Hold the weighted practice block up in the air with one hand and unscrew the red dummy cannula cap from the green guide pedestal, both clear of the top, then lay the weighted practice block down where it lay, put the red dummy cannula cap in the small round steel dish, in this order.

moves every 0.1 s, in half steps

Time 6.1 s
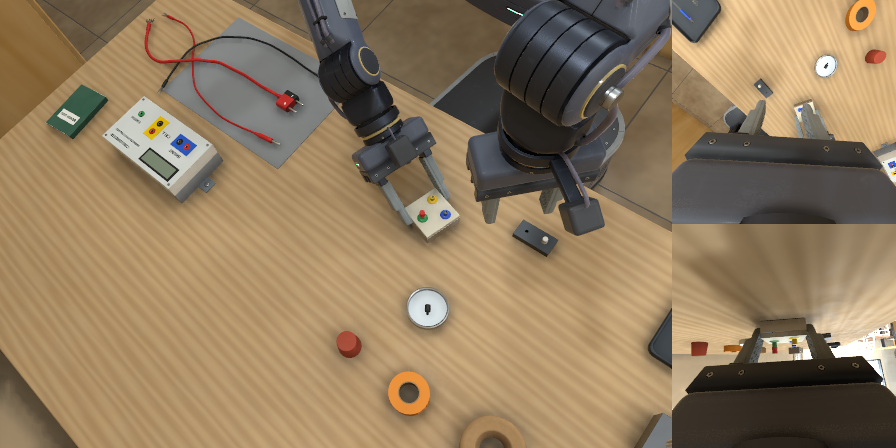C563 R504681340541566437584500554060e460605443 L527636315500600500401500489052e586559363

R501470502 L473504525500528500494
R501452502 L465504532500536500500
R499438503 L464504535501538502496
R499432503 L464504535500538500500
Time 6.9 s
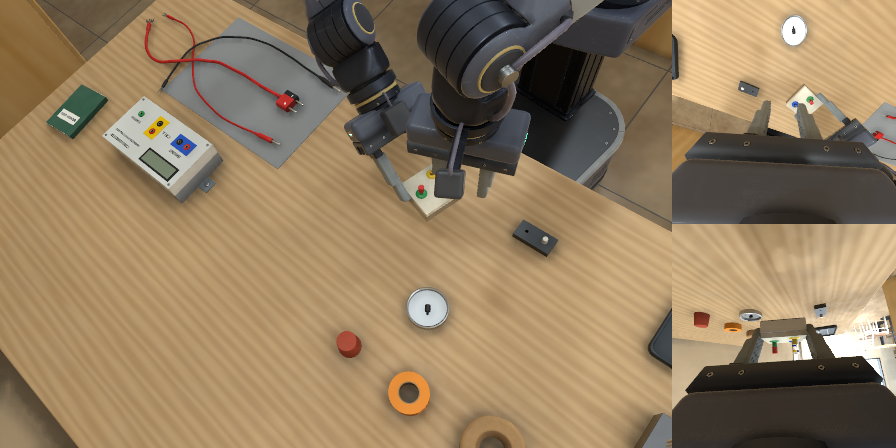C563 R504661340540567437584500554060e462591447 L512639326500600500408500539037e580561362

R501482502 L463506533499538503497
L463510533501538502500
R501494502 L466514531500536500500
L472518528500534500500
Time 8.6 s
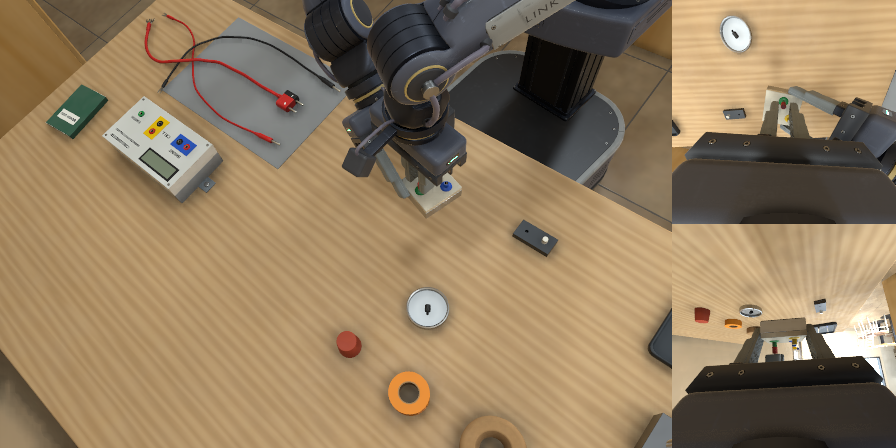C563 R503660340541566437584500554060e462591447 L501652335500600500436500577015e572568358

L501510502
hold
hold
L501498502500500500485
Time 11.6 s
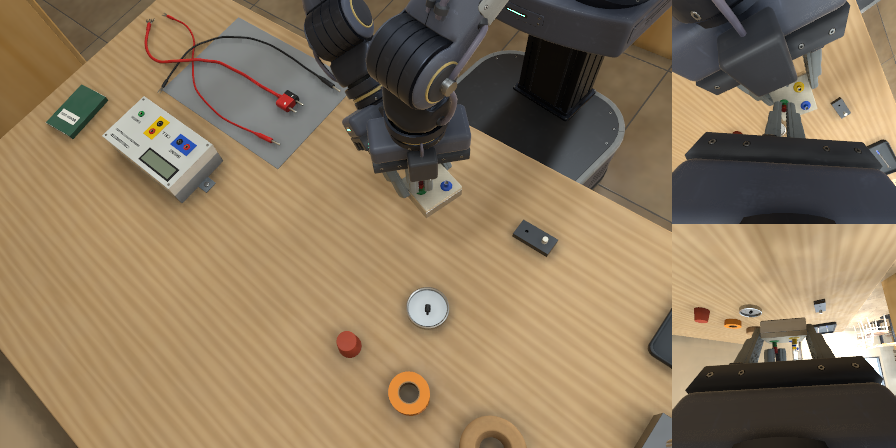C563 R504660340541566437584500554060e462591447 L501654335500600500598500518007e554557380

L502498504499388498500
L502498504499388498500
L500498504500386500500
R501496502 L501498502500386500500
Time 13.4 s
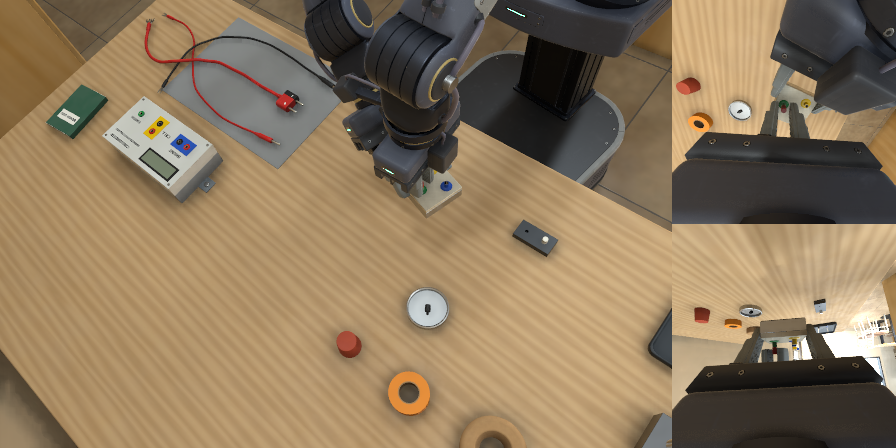C563 R504660340541566437584500554060e462591447 L501654335500600500568500573015e550558385

L501498502500604500500
L502498504500604500500
L502498504500604500500
L503498501502604499500
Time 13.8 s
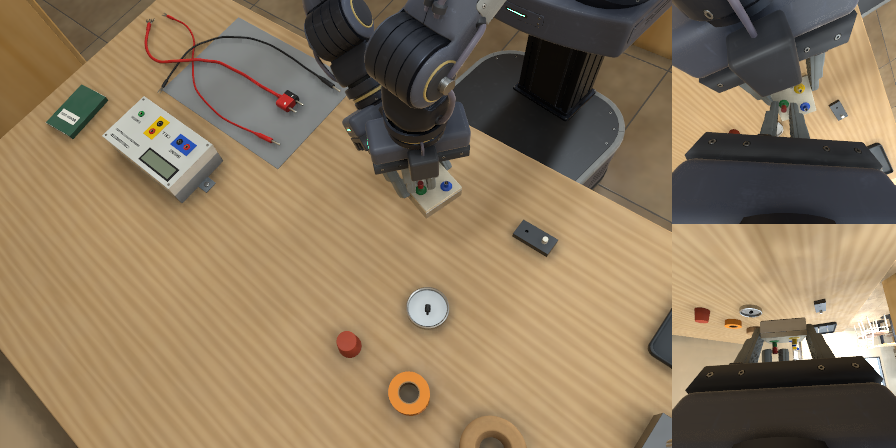C563 R504660340541566437584500554060e462591447 L501654336500600500599500513015e555557380

L501498502502604499500
L501498502500606500500
L502498504500604500500
L501498502500606500500
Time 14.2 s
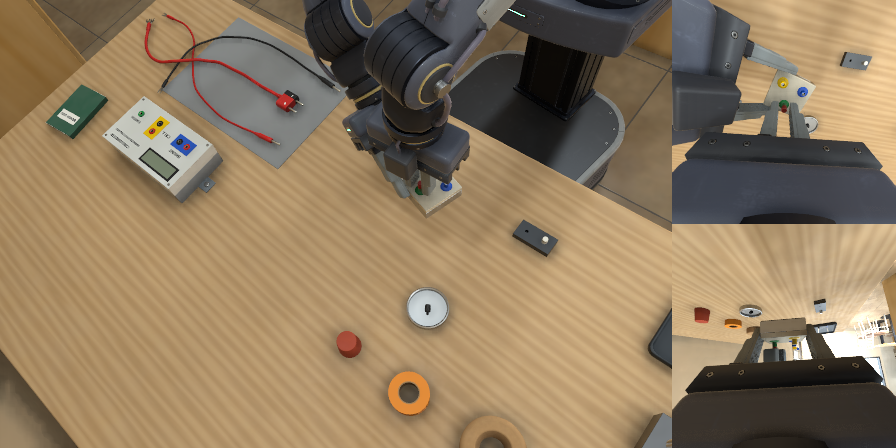C563 R504660340541566437584500554060e462591447 L501654336501600500574500433015e559558375

L501498502500606500500
L501498502500606500500
L501498502502606499500
L501498502502606499500
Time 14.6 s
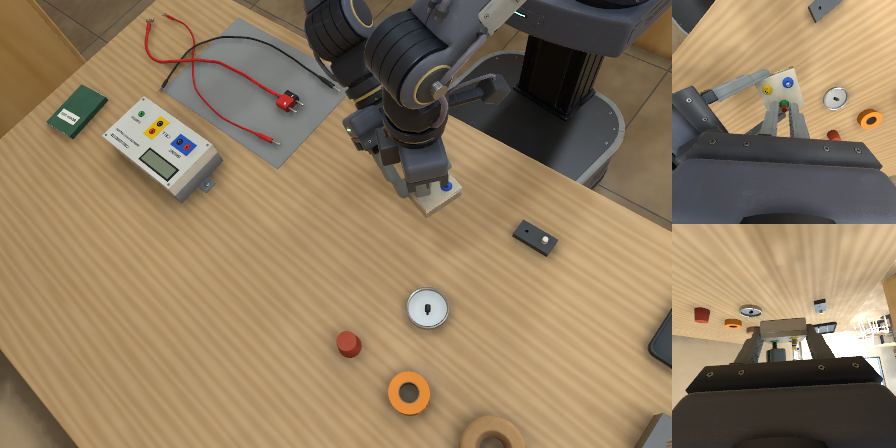C563 R504660340541566437584500554060e462591447 L501654335501600500505500400015e562560371

L501498502500608500500
L502498504500606500500
L502498504500608500500
L501500502500606500500
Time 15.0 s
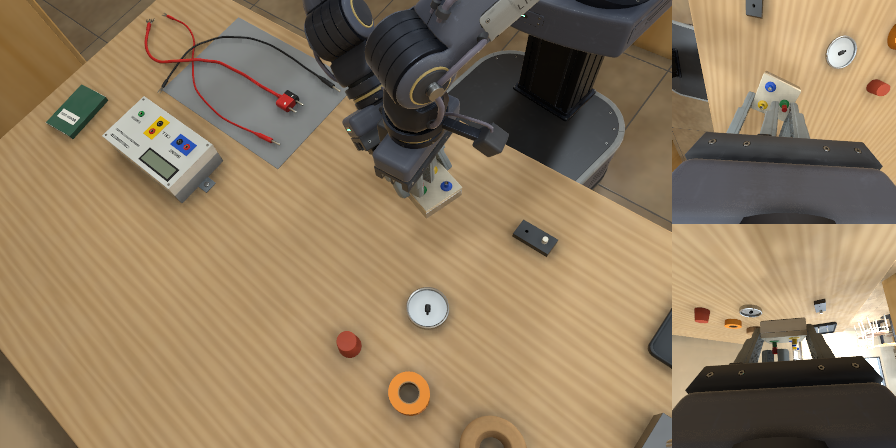C563 R504660340541566437584500554060e462591447 L501653335501600499433500426015e566562366

L499500503500606500500
L499498503500604500500
L502498504500606500500
L502498504502608499500
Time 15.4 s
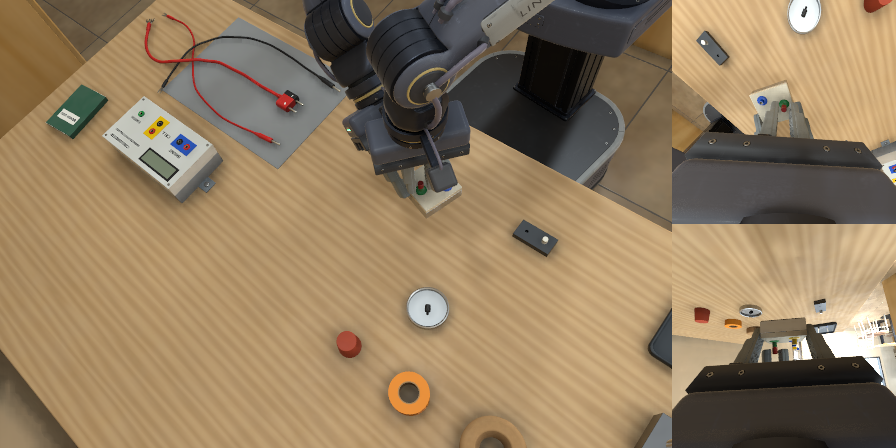C563 R504660340541566437584500554060e462591447 L501653335500600499400500495015e569564363

L501498502502600499485
L499498503501572502500
L501498502501540502500
L501498502500516500500
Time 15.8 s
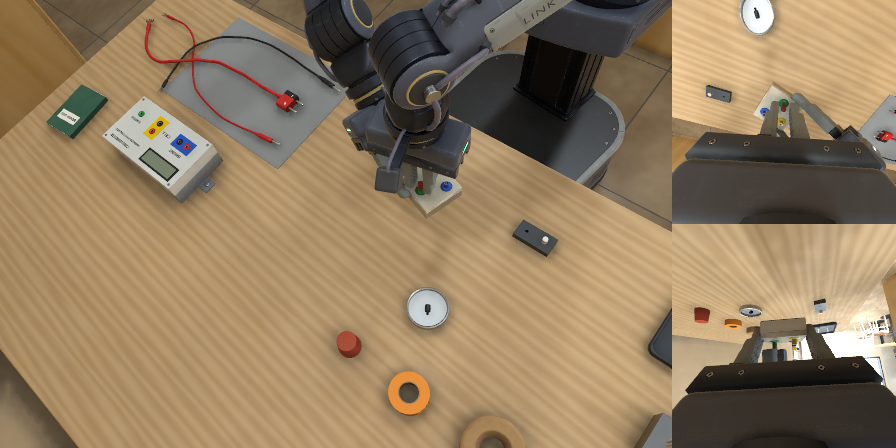C563 R504660340541566437584500554060e462591447 L501654335500600500412500547013e571566360

hold
hold
hold
hold
L501498502500456500500
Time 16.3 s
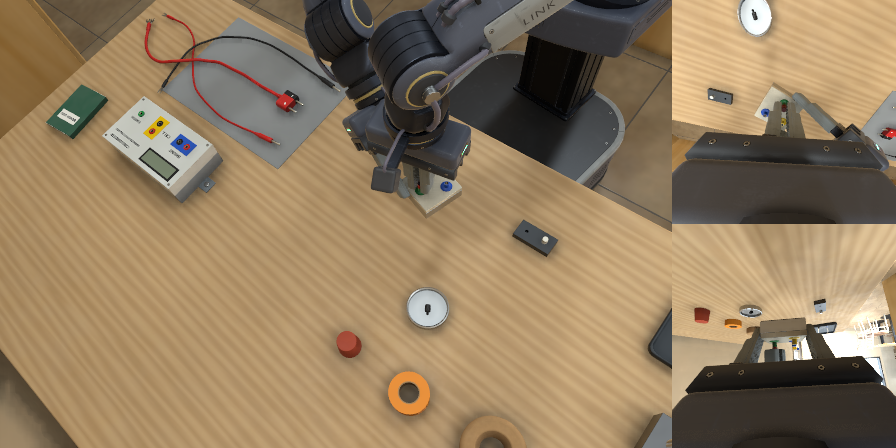C563 R504660340541566437584500554060e462591447 L501654335500600500413500549007e571567360

L501498502498410501500
L501498502498392501500
L502498504500390500500
L502498504500390500500
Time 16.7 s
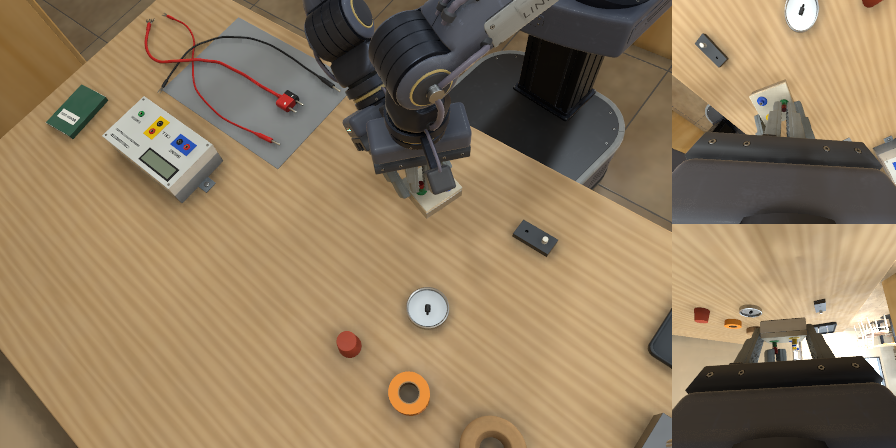C563 R504660340541566437584500554060e462591447 L501654335500600500402500478007e568564363

L499498503499392498500
L499498503499392498500
L501498502500390500500
L502498504500390500500
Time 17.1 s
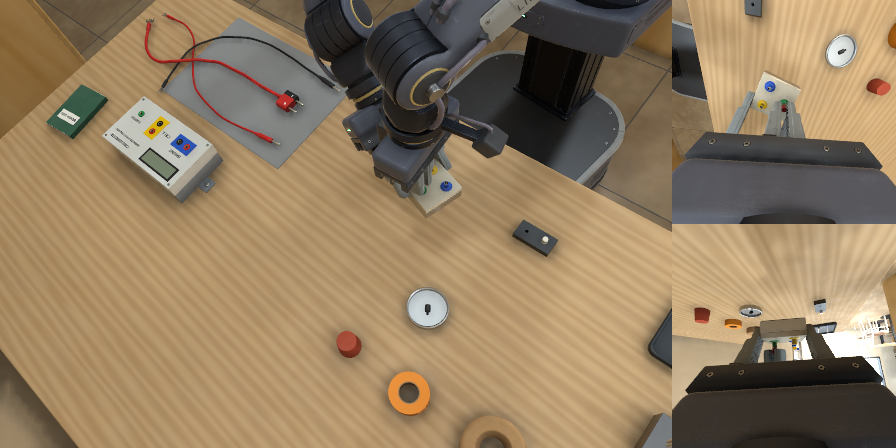C563 R504660340541566437584500554060e462591447 L501654335500600500449500414007e565561367

L502498504500390500500
L501498502500388500500
L501496502500388500500
L501498502500388500500
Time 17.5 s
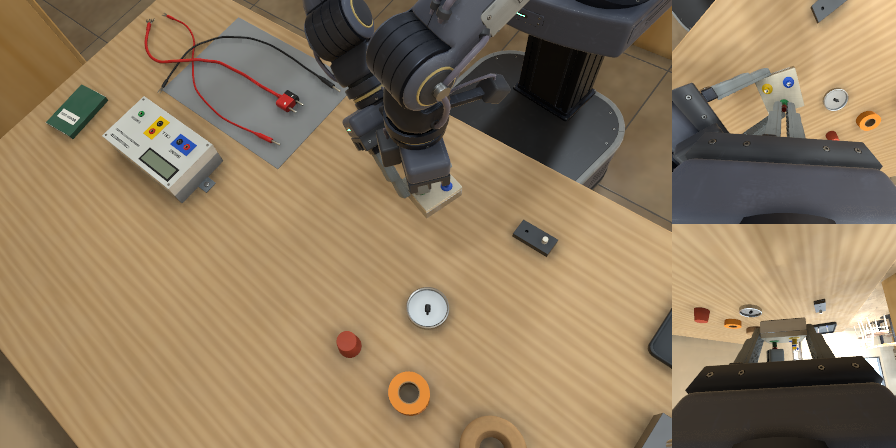C563 R504660340541566437584500554060e462591447 L501653335500600500528501404007e561559372

L502498504500390500500
L502498504500388500500
L502498504500388500500
L500498504500390500500
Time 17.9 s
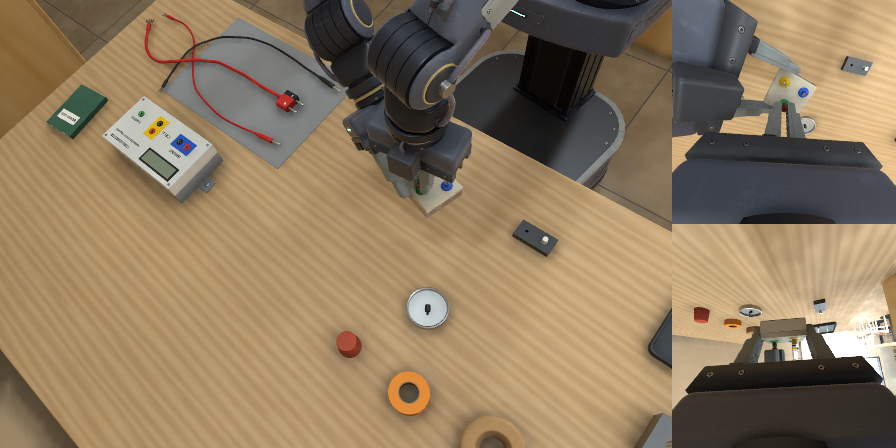C563 R504660340541566437584500554060e462591447 L501653335499600500589501455007e558558376

L499498503500390500500
L501498502500388500500
L501496502500388500500
L502498504500390500500
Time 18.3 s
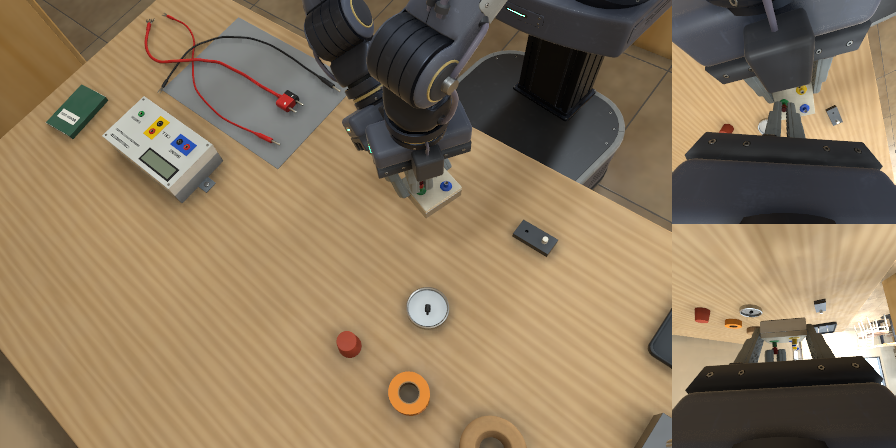C563 R504660340541566437584500554060e462591447 L501653335499600500594501534007e553557382

L502498504500390500500
L501498502500390500500
L501498502500392500500
L501498502500392500500
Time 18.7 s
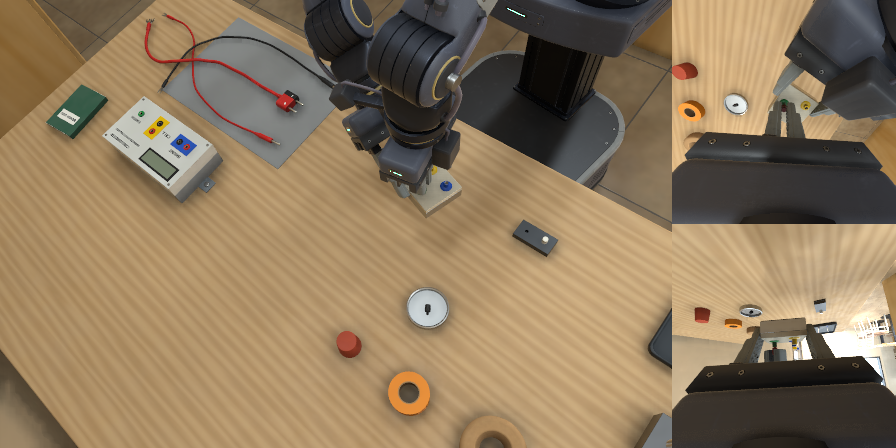C563 R503660340541566437584500554060e462591447 L501653335499600500548500587007e548558387

L501496502500396500510
L501496502499424498508
L499498503499456498500
L501498502498482501500
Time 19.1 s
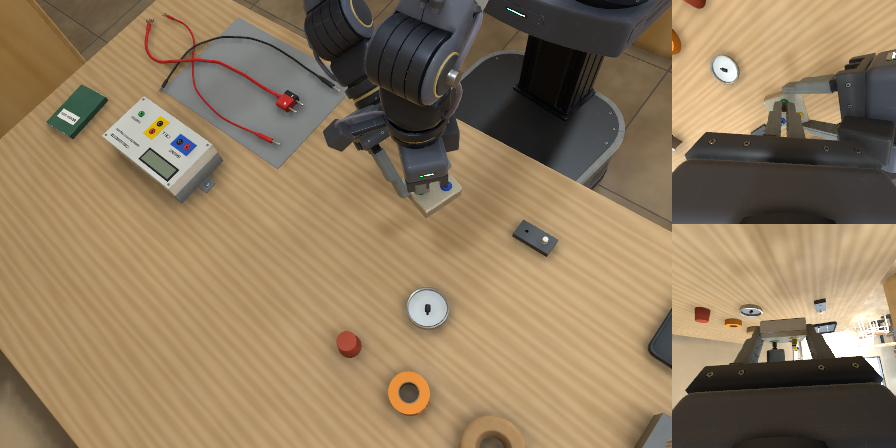C563 R503660340541566437584500554060e462591447 L501653335500600500484500599007e544559391

hold
L501498502500500500500
hold
hold
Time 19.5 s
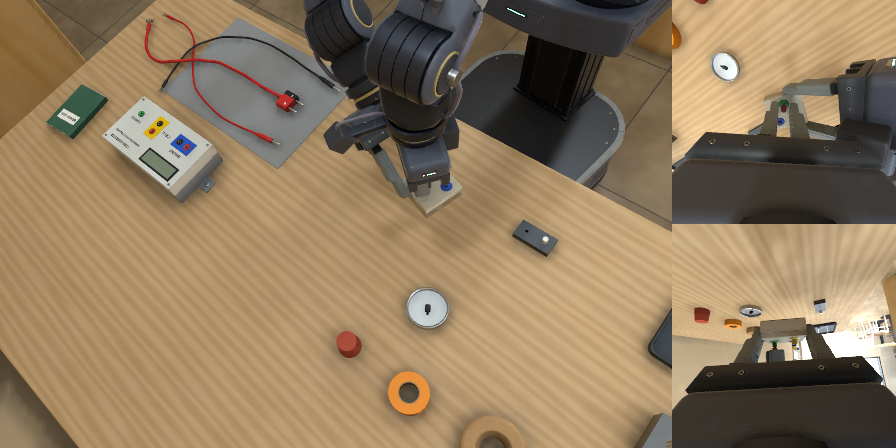C563 R504660340541566437584500554060e462591447 L501653335500600500482500598015e544559391

hold
L504498503500546500500
L504498503500590500500
L503498501500608500500
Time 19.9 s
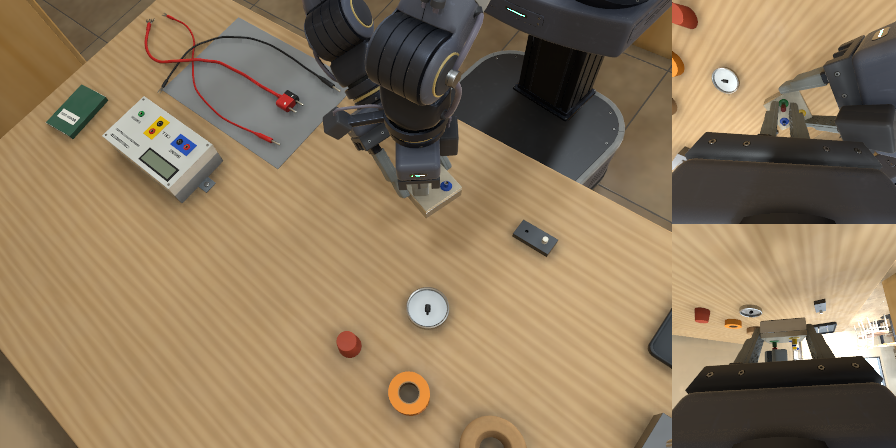C563 R504660340541566437584500554060e462591447 L501653336500600500504500600015e546558389

L501498502500610500500
L501498502500612500500
L501498502500610500500
L501498502500610500500
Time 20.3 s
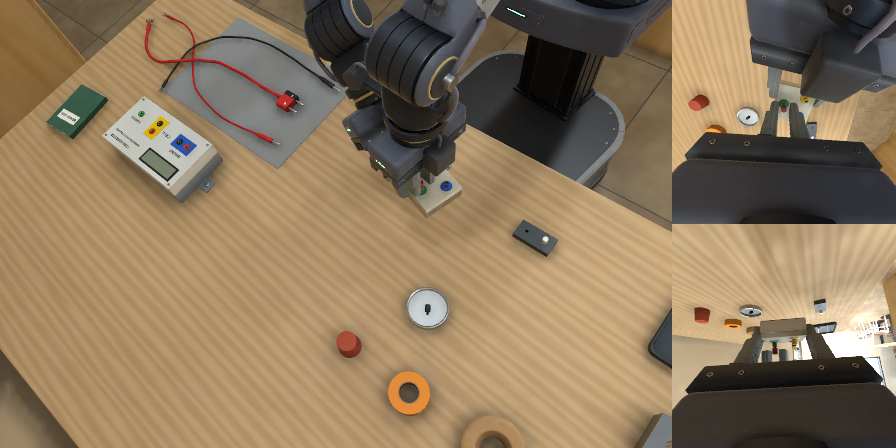C563 R504660340541566437584500554060e462591447 L501653335500600500582500557015e552557383

L501498502500608500500
L501498502500610500500
L502498504502608499500
L501498502502610499500
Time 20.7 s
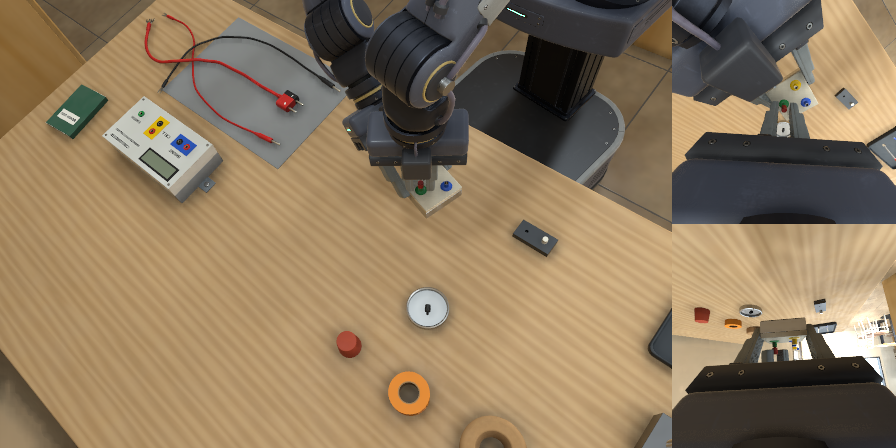C563 R504660340541566437584500554060e462591447 L501653336500600500598500481015e556558378

L501498502500610500500
L501498502500612500500
L502498504500612500500
L501498502500608500500
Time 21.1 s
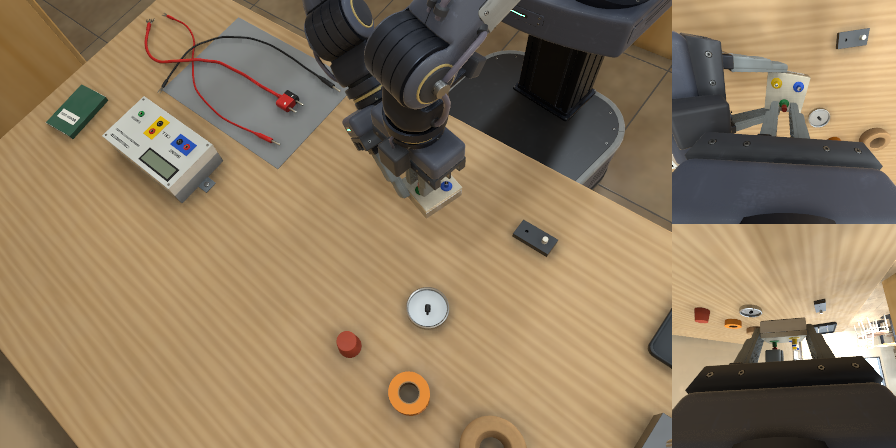C563 R504660340541566437584500554060e462591447 L501653335500600500552500415015e560559373

L501498502500608500500
L501498502500612500500
L501498502500610500500
L501498502500610500500
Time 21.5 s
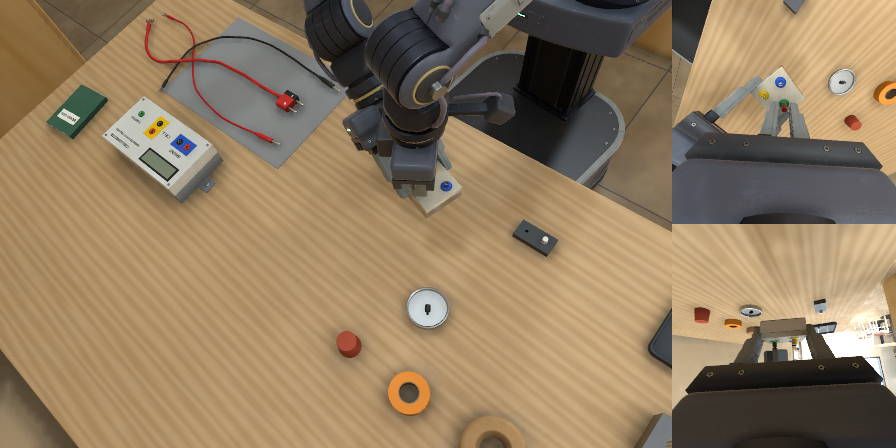C563 R504660340541566437584500554060e462591447 L501653335500600500484500401015e564561369

L501500502500608500500
L502500504500610500500
L502498504500612500500
L499498503500610500500
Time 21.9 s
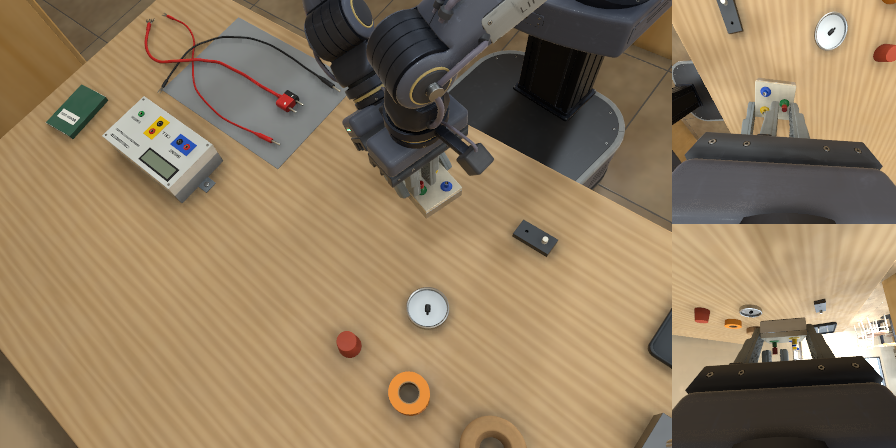C563 R504660340541566437584500554060e462591447 L501653335500600499412500452015e567563365

L499498503500610500500
L501498502500612500500
L501498502500604500485
L501500502500576500500
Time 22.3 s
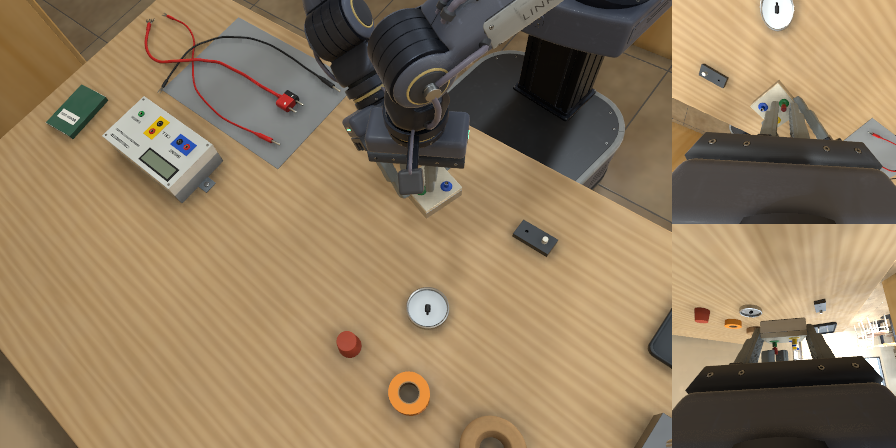C563 R504660340541566437584500554060e462591447 L501653335500600499404500529015e570566361

L501498502500544500500
L502498504500518500500
hold
hold
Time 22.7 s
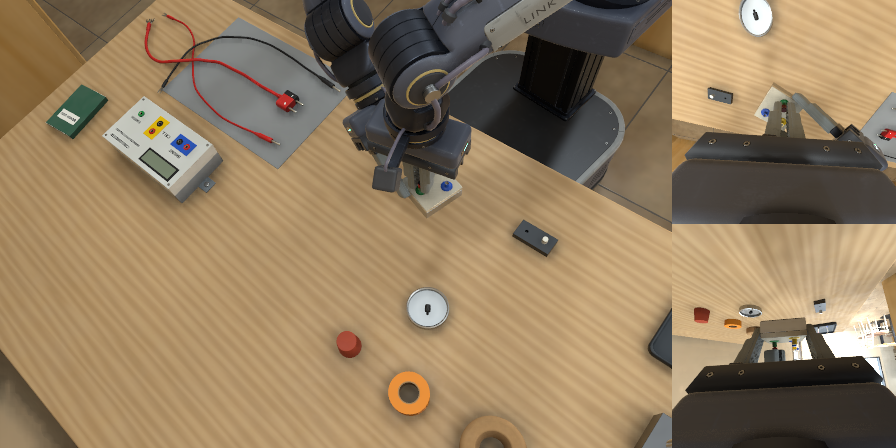C563 R504660340541566437584500554060e462591447 L501653335500600499412500548007e571566360

hold
hold
L499498503500454500500
L501498502500410500500
L502498504500390500500
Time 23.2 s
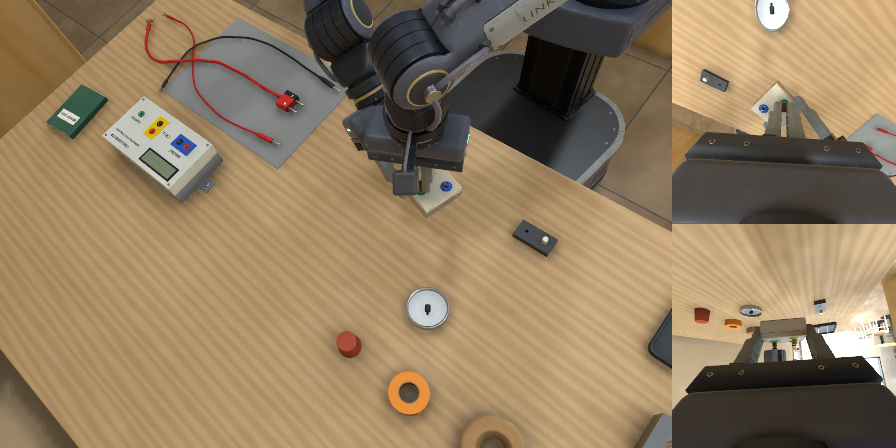C563 R504660340541566437584500554060e462591447 L501653335500600500401500517007e570565361

L502498504499390498500
L500498504499392498500
L499498503500390500500
L502498504500388500500
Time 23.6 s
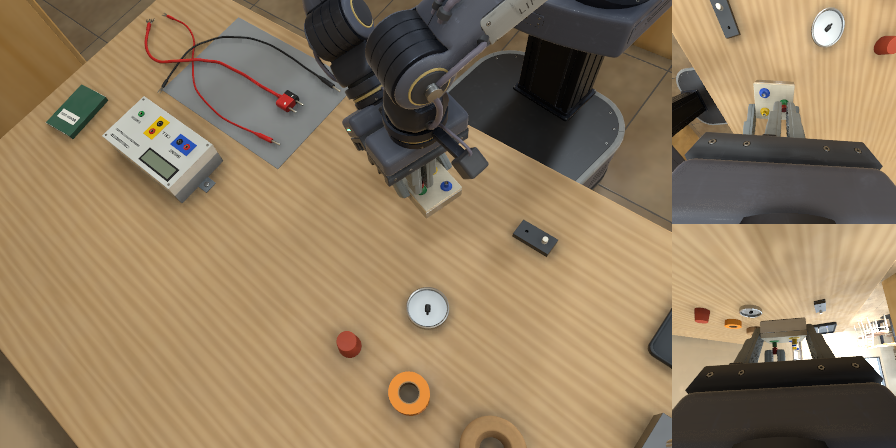C563 R504660340541566437584500554060e462591447 L501653335500600500420500440007e566563365

L502498504499390498500
L502498504499390498500
L499498503500390500500
L501498502500390500500
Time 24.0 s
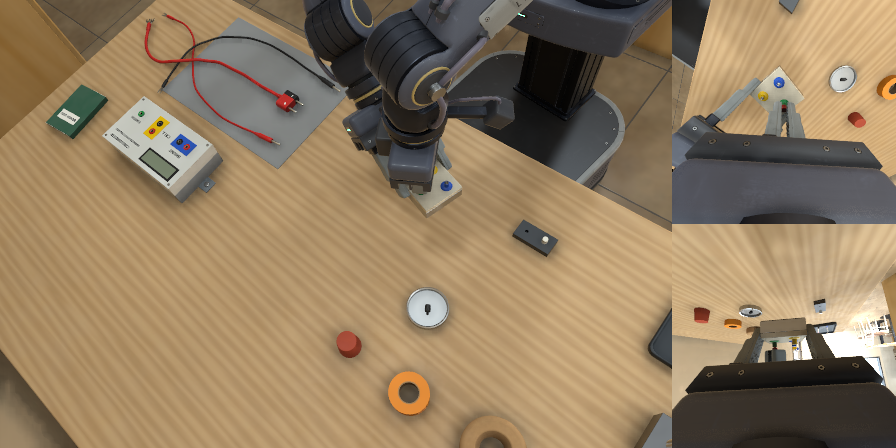C563 R504660340541566437584500554060e462591447 L501653335501600500479500402007e563560369

L502498504500392500500
L502498504499388498500
L502498504499390498500
L499498503500390500500
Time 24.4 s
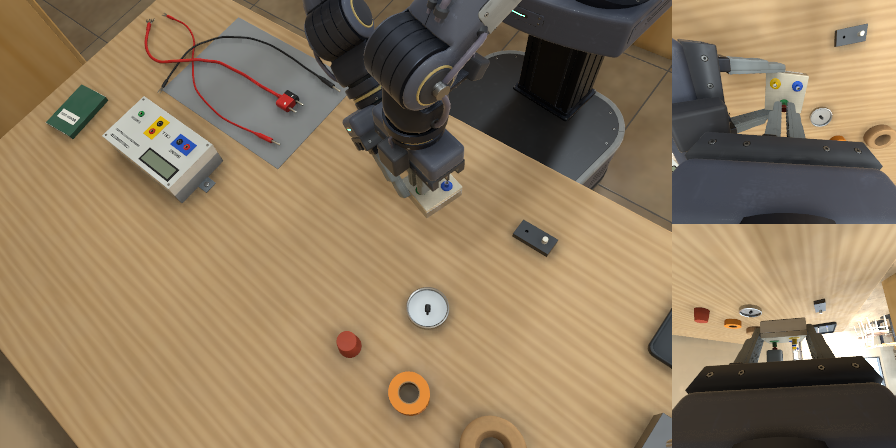C563 R504660340541566437584500554060e462591447 L501653335501600501565500424007e559559374

L499498503500392500500
L502498504500390500500
L502498504500390500500
L502496504500392500500
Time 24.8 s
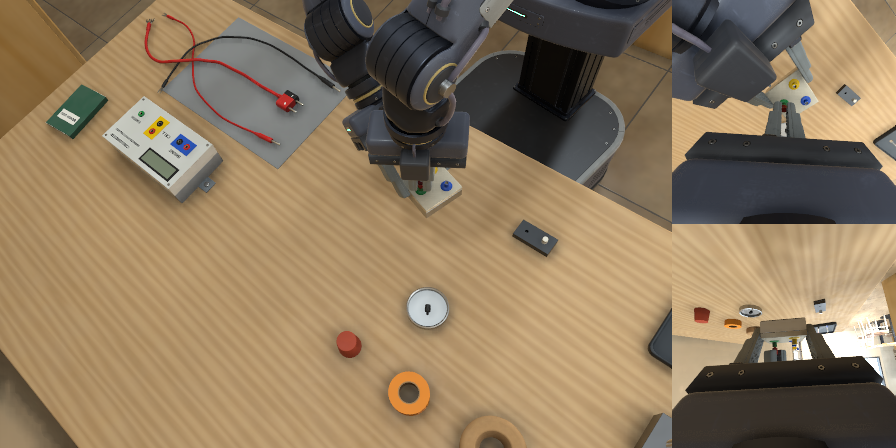C563 R504660340541566437584500554060e462591447 L501653335499600501600501494007e556558379

L501496502499390498500
L499498503499390498500
L499498503500390500500
L501498502498388501500
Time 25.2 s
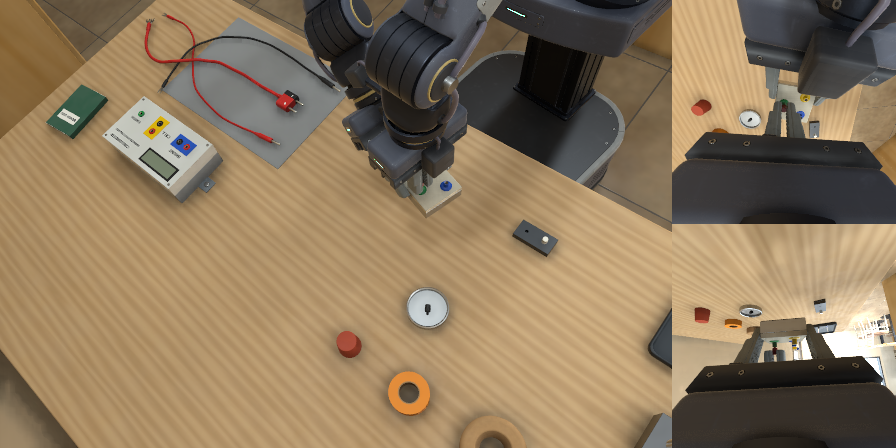C563 R503660340541566437584500554060e462591447 L501653335499600501572500569007e551557384

L501498502500392500500
L501498502500390500500
L501496502499396498510
L502496504499424498508
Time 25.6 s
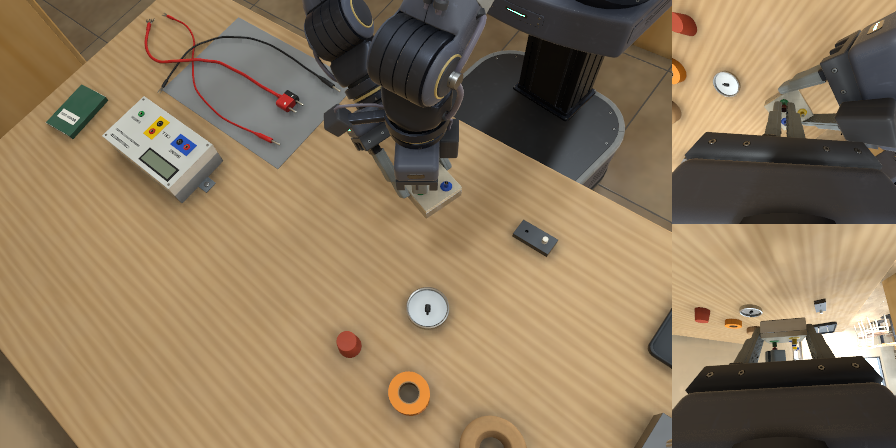C563 R504660340541566437584500554060e462591447 L501653335499600500510500599007e546558390

L501498502498458501500
L501498502498482501500
hold
hold
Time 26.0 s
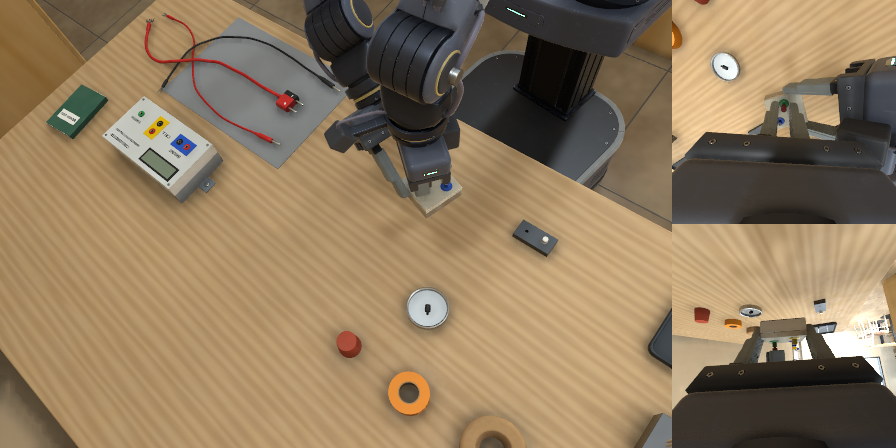C563 R504660340541566437584500554060e462591447 L501653335499600500482500598015e544558391

hold
hold
hold
L502498504500544500500
L502498504500590500500
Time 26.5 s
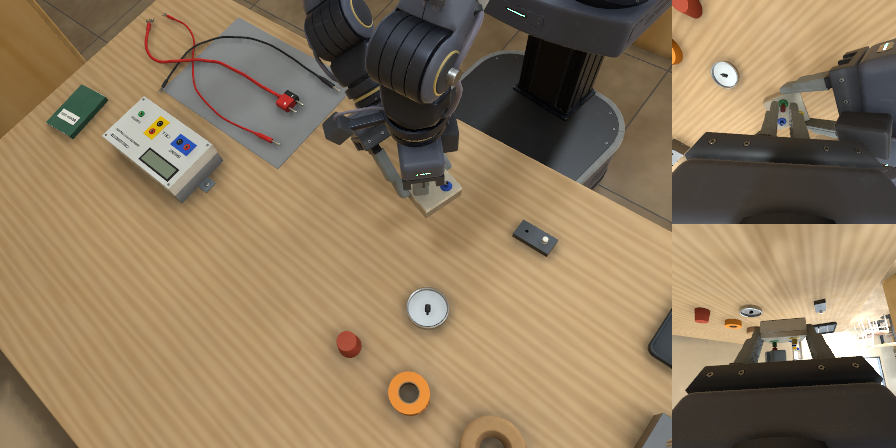C563 R504660340541566437584500554060e462591447 L501653336499600500494500600015e545558390

L503498501500608500500
L501498502502608499500
L501498502502610499500
L503498501501610502500
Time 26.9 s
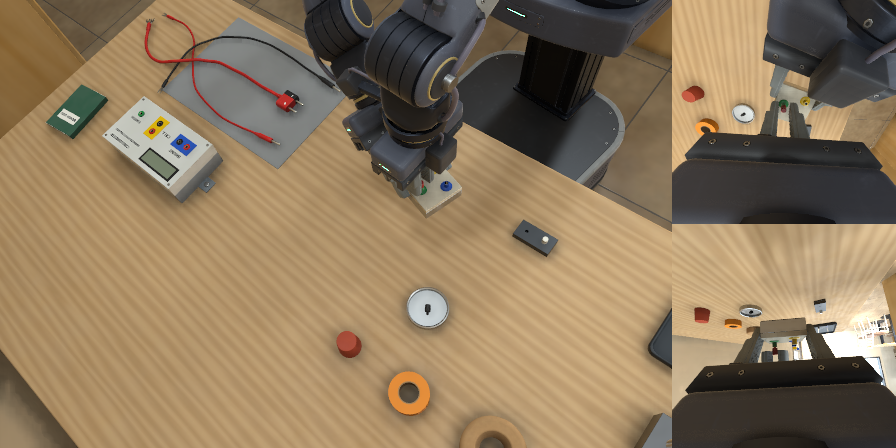C563 R504660340541566437584500554060e462591447 L501653336500600501575500566015e550557384

L501498502501612502500
L501498502501610502500
L501498502500610500500
L503498501500610500500
